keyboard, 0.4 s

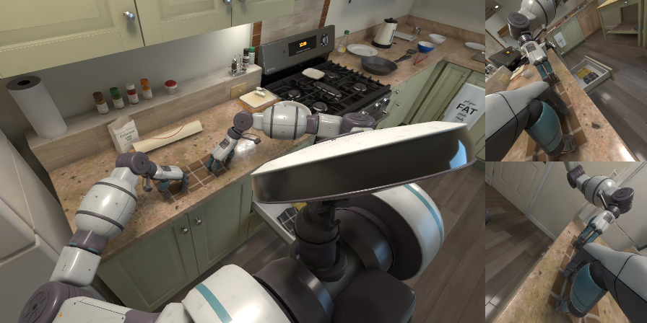R -64 857 817, -11 99 11, -76 -1 -65, 45, tips 21 25 153, 30 90 154, 6 90 154. L -246 858 667, -1 100 1, -78 0 -63, 45, tips 21 -25 153, 30 -91 155, 6 -91 154. Base. Camera 1796, 3 71 71, 100 -4 0

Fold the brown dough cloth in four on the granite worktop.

R> a1 f6 x1 L> f6 x1
